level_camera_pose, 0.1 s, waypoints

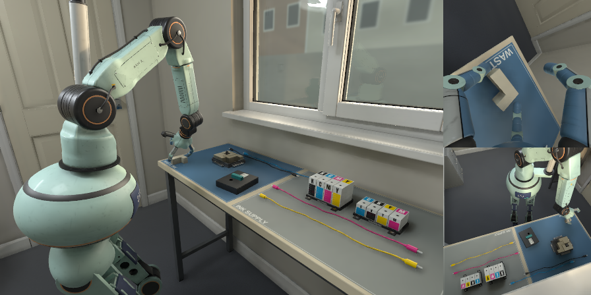R -237 404 1183, -41 75 52, 46 -33 83, 101, tips 0 -58 147, 50 29 147, -50 29 147. Base. Camera 458, -1 31 95, 100 3 0
R441601546459575552546467583101t500500500i500500500m500500500 B500500500

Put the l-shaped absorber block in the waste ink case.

R441603546460575553547467582101i501500500
